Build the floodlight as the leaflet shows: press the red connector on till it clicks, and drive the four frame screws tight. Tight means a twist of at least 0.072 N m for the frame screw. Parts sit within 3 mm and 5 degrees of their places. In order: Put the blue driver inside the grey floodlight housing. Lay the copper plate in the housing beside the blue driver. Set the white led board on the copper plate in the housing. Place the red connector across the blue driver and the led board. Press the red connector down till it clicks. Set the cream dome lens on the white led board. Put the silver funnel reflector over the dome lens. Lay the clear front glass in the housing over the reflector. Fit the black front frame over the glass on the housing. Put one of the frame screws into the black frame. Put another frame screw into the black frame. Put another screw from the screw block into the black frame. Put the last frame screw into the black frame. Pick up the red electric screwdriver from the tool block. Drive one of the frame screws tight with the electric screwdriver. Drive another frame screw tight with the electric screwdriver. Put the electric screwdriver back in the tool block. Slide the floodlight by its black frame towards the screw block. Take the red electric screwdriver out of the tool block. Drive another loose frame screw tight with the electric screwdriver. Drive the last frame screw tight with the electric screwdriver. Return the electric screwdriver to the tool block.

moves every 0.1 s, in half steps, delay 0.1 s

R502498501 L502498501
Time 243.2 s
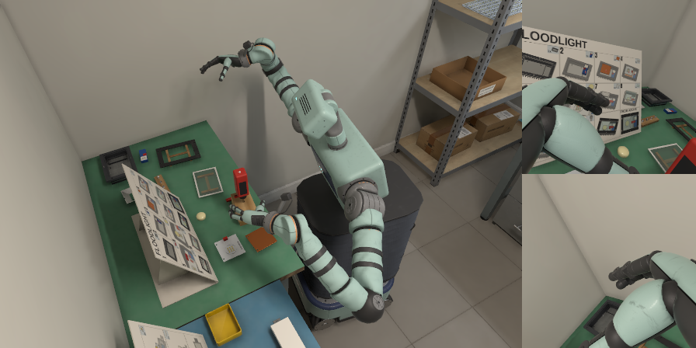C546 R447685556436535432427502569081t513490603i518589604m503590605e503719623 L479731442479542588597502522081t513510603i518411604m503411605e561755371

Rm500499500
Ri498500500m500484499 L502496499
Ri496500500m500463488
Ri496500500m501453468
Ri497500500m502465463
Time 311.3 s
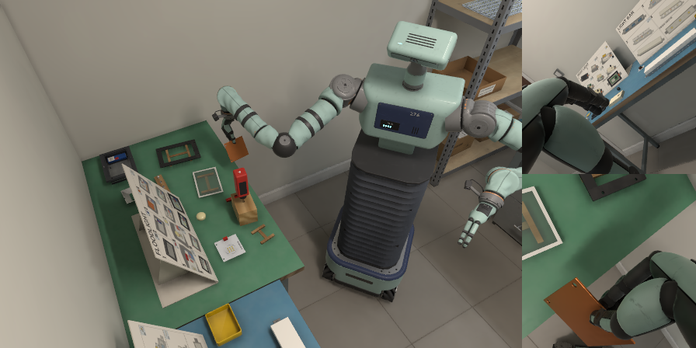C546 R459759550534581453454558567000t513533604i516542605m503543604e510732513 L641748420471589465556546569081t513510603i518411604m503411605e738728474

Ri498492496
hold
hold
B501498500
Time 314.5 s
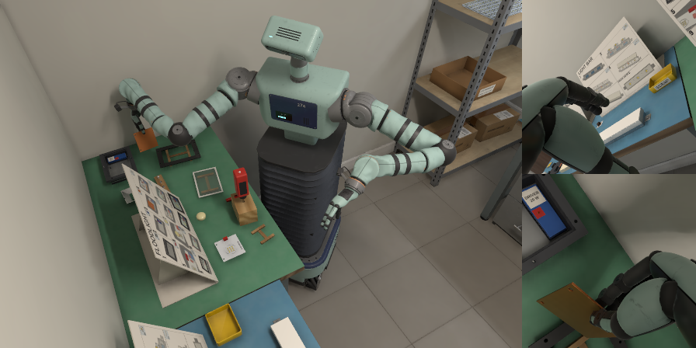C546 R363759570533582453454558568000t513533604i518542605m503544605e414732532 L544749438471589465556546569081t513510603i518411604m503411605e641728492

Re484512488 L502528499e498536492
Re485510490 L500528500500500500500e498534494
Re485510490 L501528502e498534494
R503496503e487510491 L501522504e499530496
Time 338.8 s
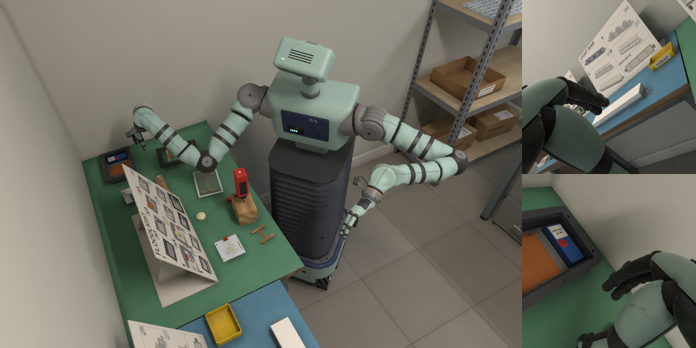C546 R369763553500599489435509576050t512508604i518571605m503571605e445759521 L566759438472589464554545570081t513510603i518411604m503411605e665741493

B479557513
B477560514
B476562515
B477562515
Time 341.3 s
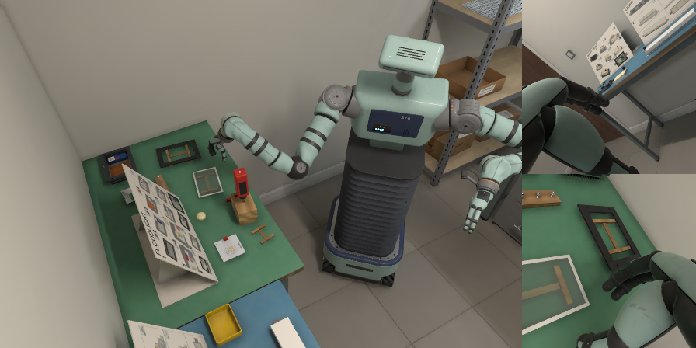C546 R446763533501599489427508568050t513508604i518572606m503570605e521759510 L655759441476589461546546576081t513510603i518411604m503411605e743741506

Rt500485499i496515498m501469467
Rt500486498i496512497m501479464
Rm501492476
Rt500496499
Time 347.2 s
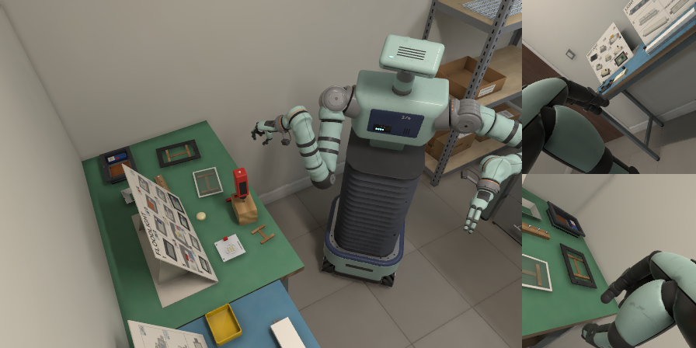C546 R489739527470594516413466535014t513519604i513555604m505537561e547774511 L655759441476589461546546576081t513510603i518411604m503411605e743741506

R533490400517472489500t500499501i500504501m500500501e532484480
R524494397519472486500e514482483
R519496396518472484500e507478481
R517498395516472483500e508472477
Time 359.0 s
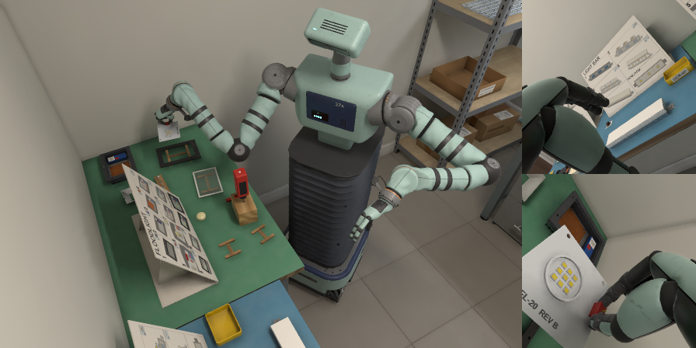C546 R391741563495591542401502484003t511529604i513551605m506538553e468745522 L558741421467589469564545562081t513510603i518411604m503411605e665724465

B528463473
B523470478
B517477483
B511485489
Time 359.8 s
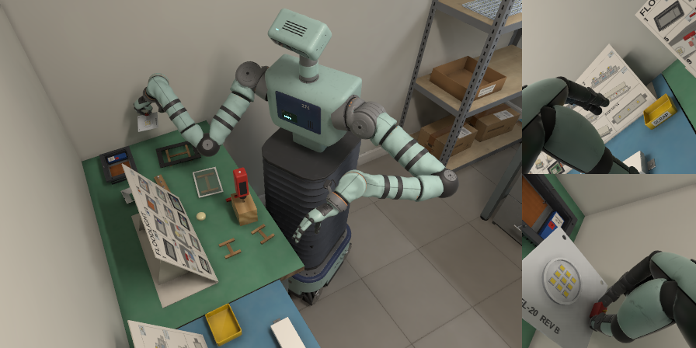C546 R370741578498591542400501493002t510529604i513551605m506538553e439745531 L523741420464589472570545555081t513510603i518411604m503411605e629724453

hold
hold
hold
hold
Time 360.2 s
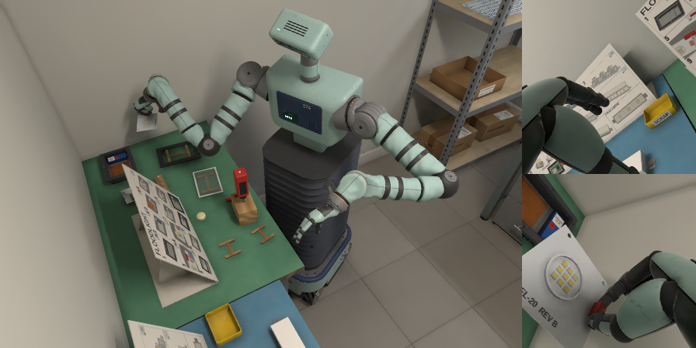C546 R370741578498591542400501493003t512529604i513551605m506538553e439745531 L523741420464589472570545555081t513510603i518411604m503411605e629724453

hold
R487510491498496501500
R467524479494492500500
R450536471491488498500
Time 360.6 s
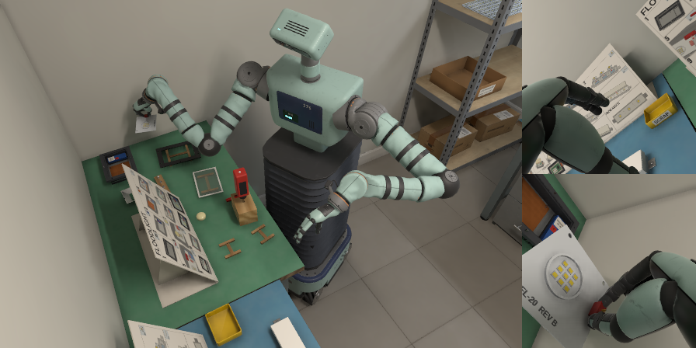C546 R368743576497591541400501491003t512529604i513551605m506538553e439745531 L524741420464589472570545555081t513510603i518411604m503411605e629724453

R439544464489484499500
R436548459487482500500
R432550455487480500500
R431550456487480500500
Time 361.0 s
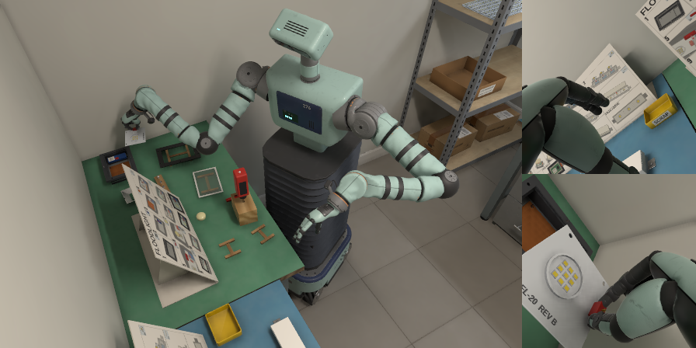C546 R354753567495594533402502479003t513529604i513551605m506538553e437745534 L523741420464589472570545555081t513510603i518411604m503411605e629724453

R431552456487482500500
R431554456487482500500
R436556459488482502500
R454562470490486503500
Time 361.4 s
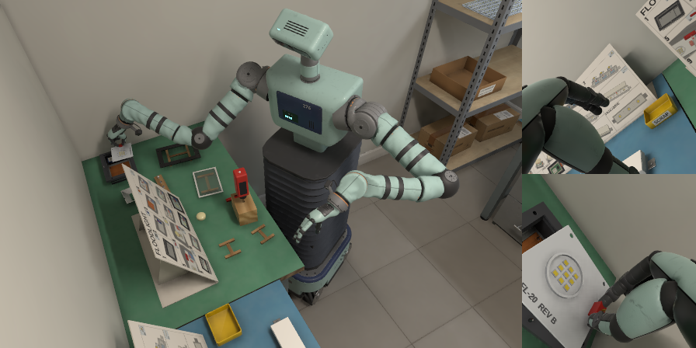C546 R337768555493597524407502464003t513529604i513551605m506538553e429744543 L523741420464589472570545555081t513510603i518411604m503411605e629724453

R474566483492492502500
R489556493
R498540501
R502520501
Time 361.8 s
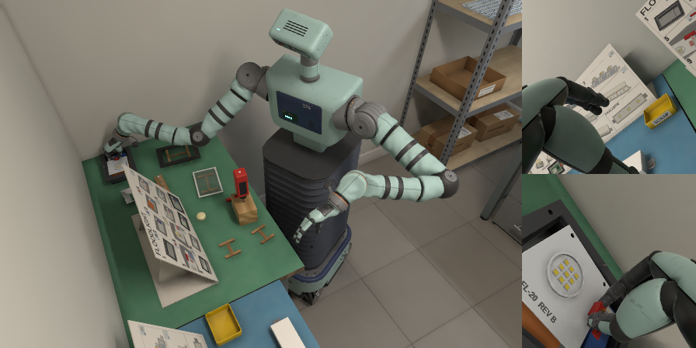C546 R333780553492598521408500461003t513529604i513551605m506538553e428746547 L523741420464589472570545555081t513510603i518411604m503411605e629724453

hold
Rt503528486
R501496502
R501496502500498500500
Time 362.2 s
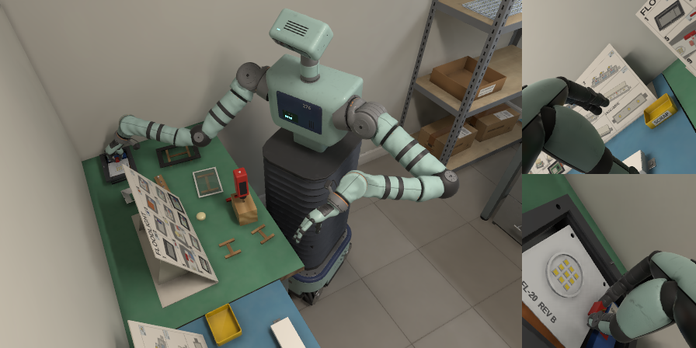C546 R333781553491598520408500461003t513529604i513551605m506538553e429748548 L523741420464589472570545555081t513510603i518411604m503411605e629724453

R501500502500496500500
R501502502498494499500
R501502502498492499500
R501500502499492498500
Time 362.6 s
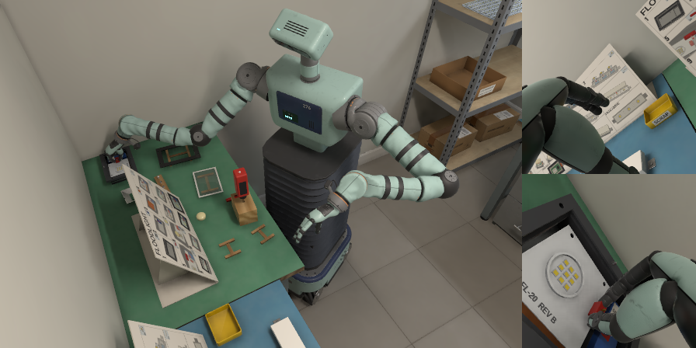C546 R333782553491598519409500458003t513529604i513551605m506538553e429748549 L523741420464589472570545555081t513510603i518411604m503411605e629724453

hold
R501498502
hold
hold
R504500501498502501500
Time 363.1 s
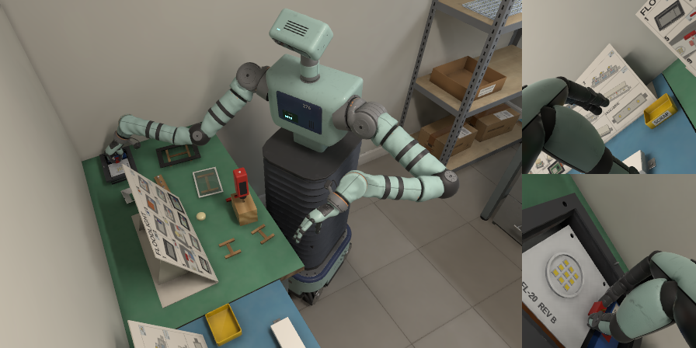C546 R333783553491598519411501455003t513529604i513551605m506538553e428747550 L523741420464589472570545555081t513510603i518411604m503411605e629724453

R504502501
R502502501
R502504501501502502500
R502504501
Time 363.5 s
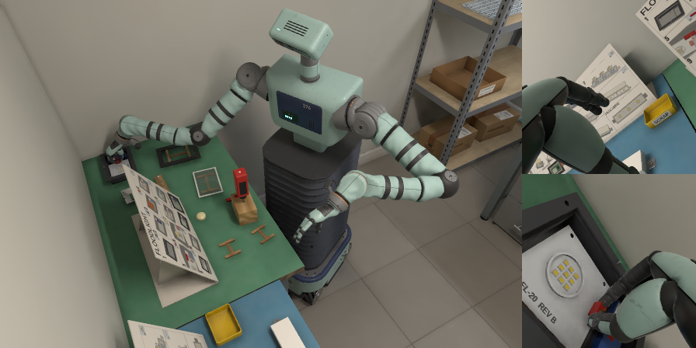C546 R333784553491598518410500456003t513529604i513551605m506538553e428748550 L523741420464589472570545555081t513510603i518411604m503411605e629724453

R502502499501500502500t502528487
R502502499501500504500
R502502501500500508500
hold
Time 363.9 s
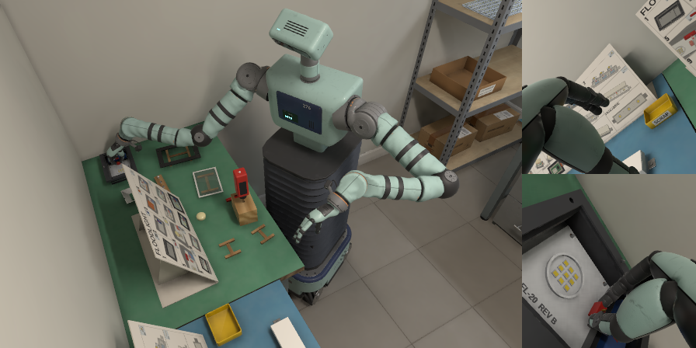C546 R333785553489597519410498457003t512529604i513551605m506538553e430750550 L523741420464589472570545555081t513510603i518411604m503411605e629724453

Rt502522491i504478490
R502498501t500508498i501492498
Rt500499500i500501500
Rt500499500
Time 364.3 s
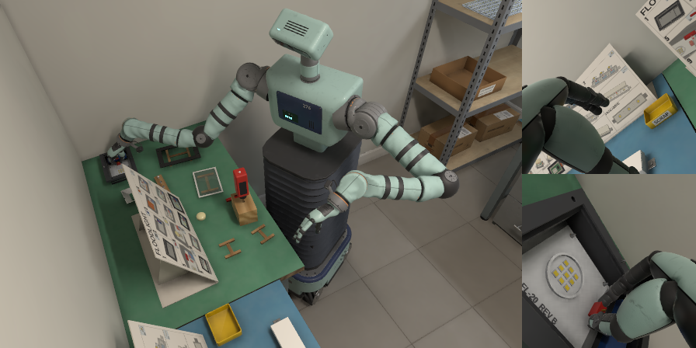C546 R333785553487597519410496457003t512529604i513552606m506538553e431751550 L523741420464589472570545555081t513510603i518411604m503411605e629724453

Rt500498500i500501500
Rt500498500i500501500
Rt501493500i500505500m500500501
Rt501491500i500506499m500500502
Rt501491500i500504500m500499506
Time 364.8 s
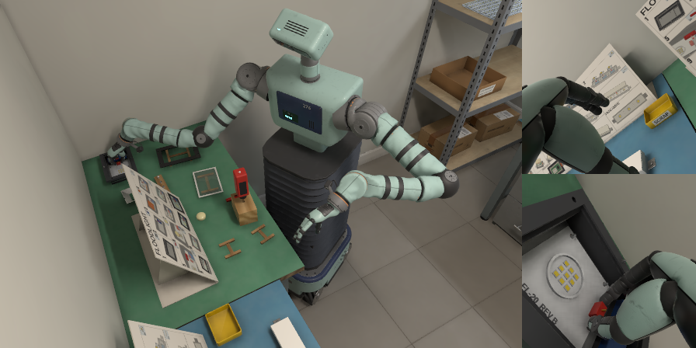C546 R333785553487597519410496457008t512526604i513555606m506538553e431751550 L523741420464589472570545555081t513510603i518411604m503411605e629724453

Rt501493500i500501500m500500505
Ri500499500m500500505
R501490502m500500504
R501478502m500499503
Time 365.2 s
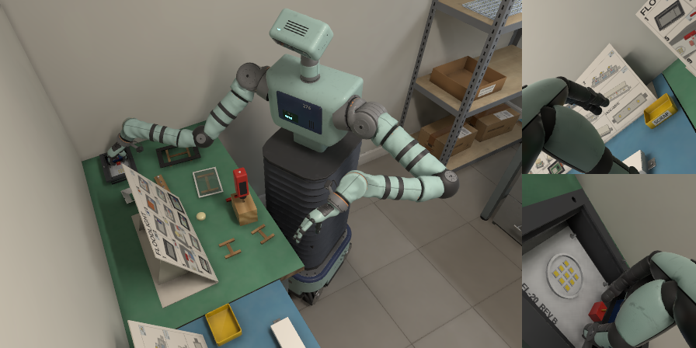C546 R333785553487597519410497457017t512518604i513559606m506537559e431751550 L523741420464589472570545555081t513510603i518411604m503411605e629724453

R501468502t500502500m500500502
R502462501t500503500
R502460501t500503500
R501466502
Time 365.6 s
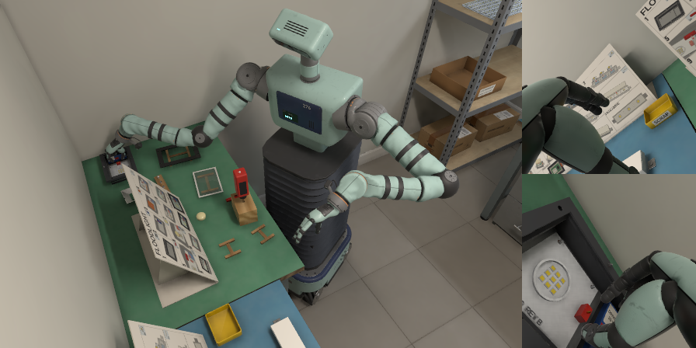C546 R333780553487597519410496457017t513518604i513559605m506537562e430749548 L523741420464589472570545555081t513510603i518411604m503411605e629724453

R501478502
hold
hold
hold
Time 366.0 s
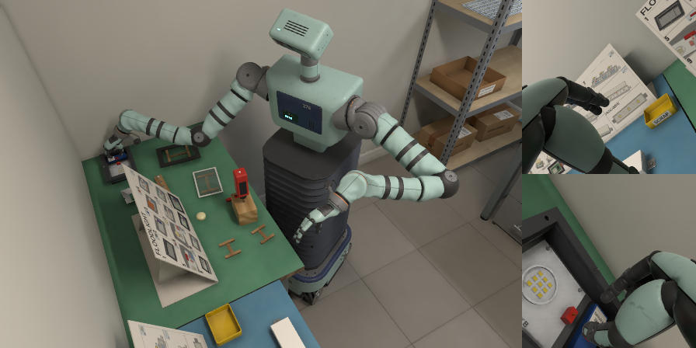C546 R333775553487597519410496457015t513520604i513559605m506537562e429747547 L523741420464589472570545555081t513510603i518411604m503411605e629724453

R500494506501502502500
R497482524500508506500e500508513
R492460550500518515500e500520535
R491432574497528524500e502532562
R495404575493532533500e507540586
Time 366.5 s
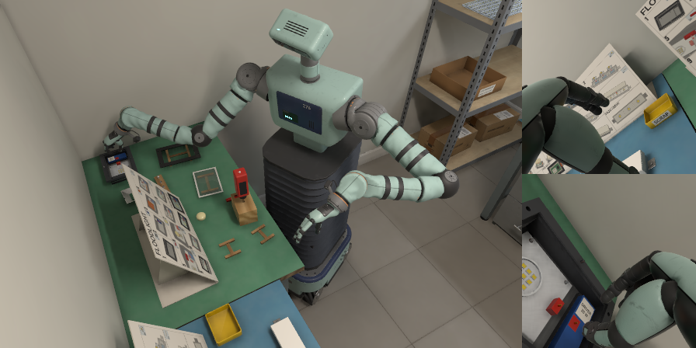C546 R332771558483596521407492463015t513520604i513559605m506537562e429750551 L523741420464589472570545555081t513510603i518411604m503411605e629724453

R510390549490526543500e513544607
R534394502484512544500e523542625
R566420447478496538500e530534637
R600466401475480522500e538522641
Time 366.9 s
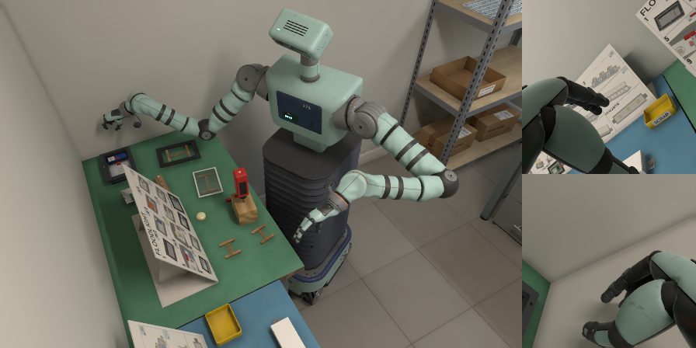C546 R333748568459589518409462482015t513520604i513559605m506537562e432759573 L523740420464589472570545555081t513510603i518411604m503411605e629724453

R635522380473466502500e543506637
R662568387472462483500e547494628
R676592410476466468500e544484612
R668594441481472458500e535478590
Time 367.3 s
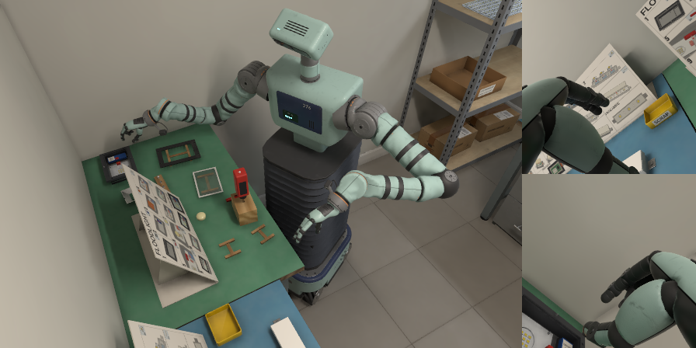C546 R362751543453588493416453474015t513520604i513558605m506537562e442761602 L523741420464589472570545555081t513510603i518411604m503411605e629724453

R641576468486480460500e526478567
R594548485491488471500e515484544
R543520496e504490520
R513506500500496494500e500496506
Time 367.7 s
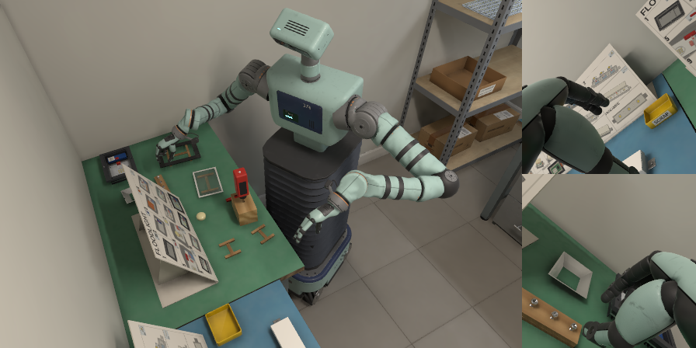C546 R393768534479595478411472465015t513520604i513558605m506537562e448757618 L523741420464589472570545555081t513510603i518411604m503411605e628724453

Re498498501
hold
Rt500498500i500502500
R515496495499500498500t500493500i500507500
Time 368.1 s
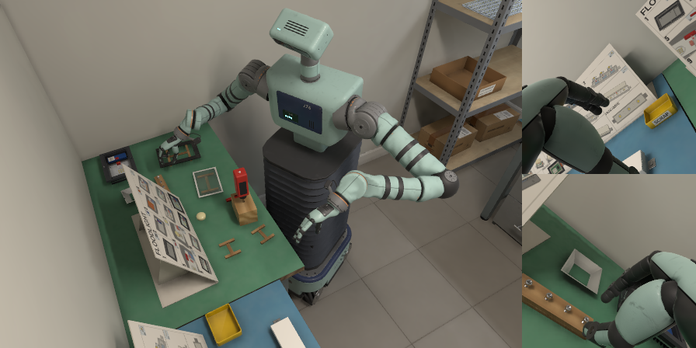C546 R394769534481596478411474463015t513520604i513558605m506537562e448757618 L523741420464589472570545555081t513510603i518411604m503411605e629724453

R537498485498500494500t500488500i500512500
R559500474497500490500
R578500466498498488500
R587500462498498488500
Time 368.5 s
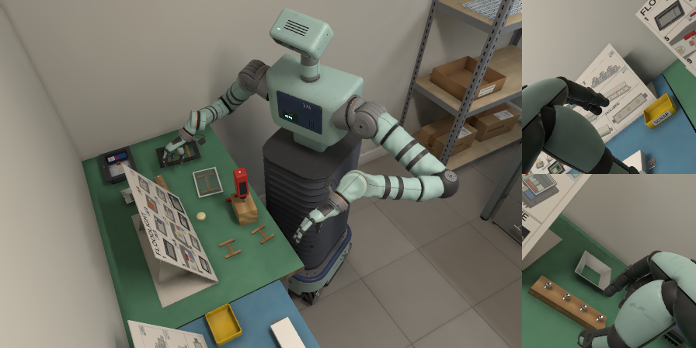C546 R404769529486596477409478464031t513509604i513570605m506537562e451762613 L523741420464589472570545555081t513510603i518411604m503411605e629724453

R590502461498498486500e523536451
R578500466498498488500e520530456
R556500477499498490500
R542500479498498492500e559540445
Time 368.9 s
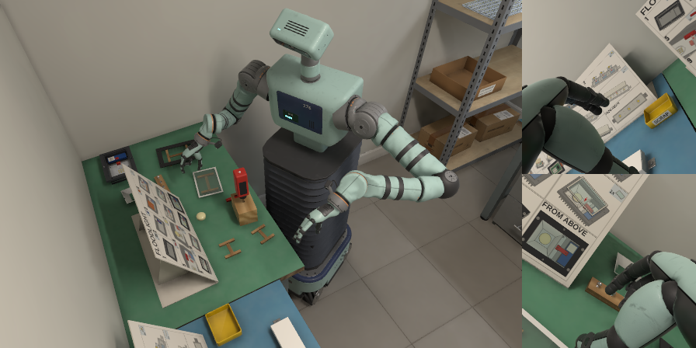C546 R422770521495597476408486463033t513508604i513571605m506537562e456769604 L523741420464589472570545555081t513510603i518411604m503411605e628724453

R530504483498500494500e613556416
R517502493e586536437
Re529510477
hold
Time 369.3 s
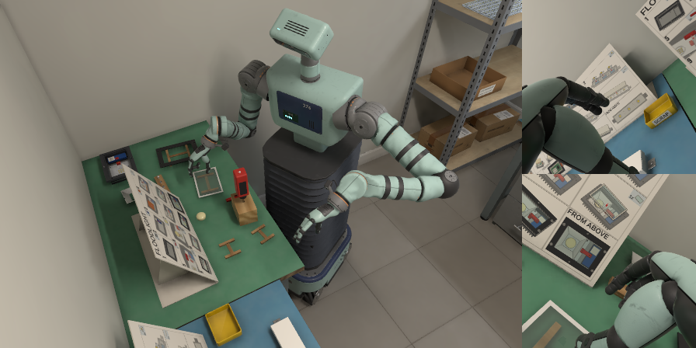C546 R427771518498597474408489463033t513508604i513571605m506537562e472776593 L524741420464589472570545555081t513510603i518411604m503411605e628724453

hold
R499498502
hold
R508500498503498495500
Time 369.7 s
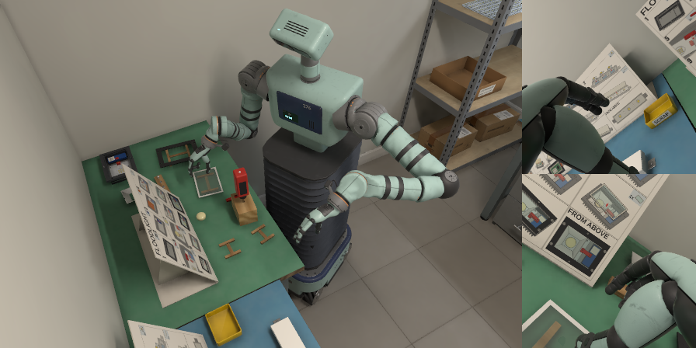C546 R427771518498597475408489463033t513508604i513571605m506537562e472777592 L523741420464589472570545555081t513510603i518411604m503411605e629724453

R518504490505498488500e499502475
R533512478506498484500e493500475
R549522469505498482500e492500479
R563526465501498483500e502502491
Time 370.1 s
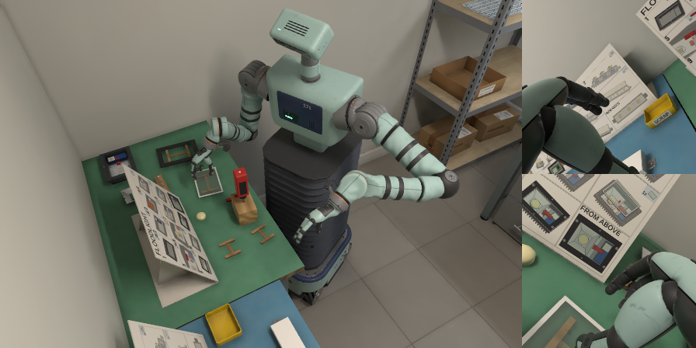C546 R432773515506597478408497461033t513508604i513571605m506537562e472777588 L524741420464589472570545555081t513510603i518411604m503411605e629724453

R573530464495498489500e506500507
R575528465488500495500e510500518
R569526471487502498500e514500519
R553520476489502499500
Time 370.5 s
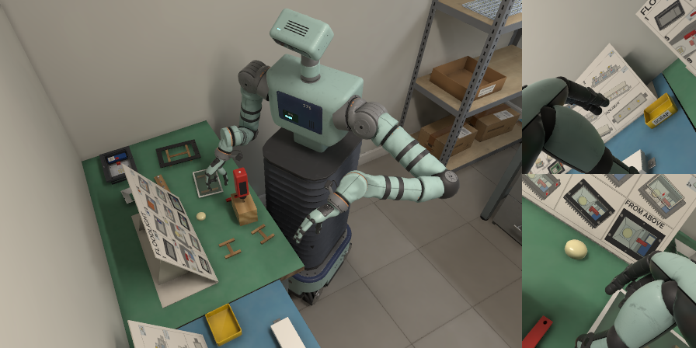C546 R449780506514596474408502461033t513508604i513571605m506537562e474777590 L524741420464589472570545555081t513510603i518411604m503411605e629724453

R539516482492500500500
R524508491494500500500
hold
hold
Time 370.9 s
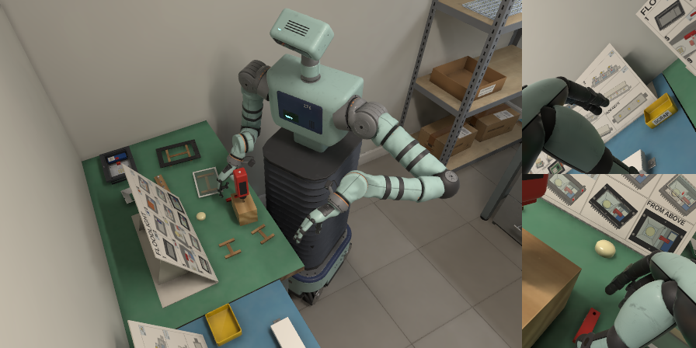C546 R456783502513594469408500462033t513508604i513571605m506537562e476777591 L524741420464589472570545555081t513510603i518411604m503411605e629724453

R499498502
hold
hold
R499498502
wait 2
R501512504500498500500
